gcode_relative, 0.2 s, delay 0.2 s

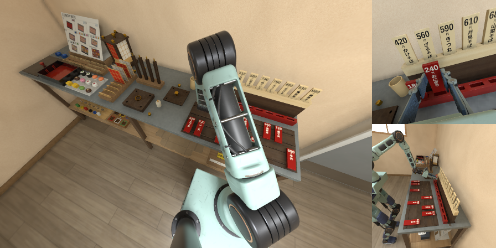R 663 228 137, 94 -1 -35, -1 -100 0, 41. Base. Camera -16 161 718, 49 20 -85, 38 -92 0

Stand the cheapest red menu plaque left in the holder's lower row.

G91 G1 X-1.8 Y0.2 Z-2.2 A0.2 B-0.5 C-0.8 S31.4
